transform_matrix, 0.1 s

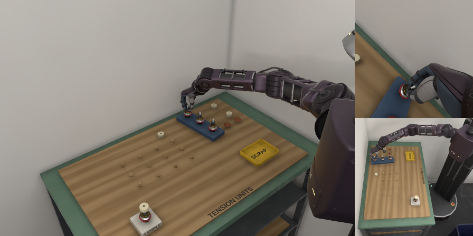R 522 -551 73, 0 0 -100, 80 -60 0, 10, tips 12 28 104, 20 51 106, 5 50 105, -9 36 47, -18 35 43. Base. Camera 292 563 837, 20 -79 -58, -97 -23 -2
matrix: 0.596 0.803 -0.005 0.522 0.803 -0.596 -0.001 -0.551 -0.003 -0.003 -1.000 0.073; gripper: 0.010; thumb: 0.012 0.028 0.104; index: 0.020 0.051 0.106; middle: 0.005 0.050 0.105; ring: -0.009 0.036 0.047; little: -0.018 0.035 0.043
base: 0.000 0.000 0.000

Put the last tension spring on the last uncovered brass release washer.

matrix: 0.596 0.803 -0.004 0.522 0.803 -0.596 -0.001 -0.551 -0.004 -0.003 -1.000 0.075; gripper: 0.013; thumb: 0.012 0.025 0.104; index: 0.020 0.054 0.106; middle: 0.006 0.053 0.105
